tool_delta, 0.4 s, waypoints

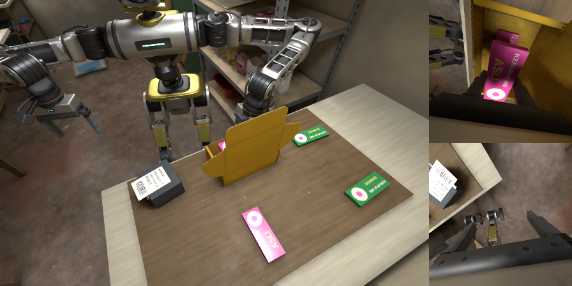R -456 422 426, 0 100 0, -100 0 -9, 110. L 60 532 452, -23 97 -11, 43 0 -90, 56. Base. Camera 662, -5 77 64, 100 7 0

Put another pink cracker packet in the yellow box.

L511500540500500500498
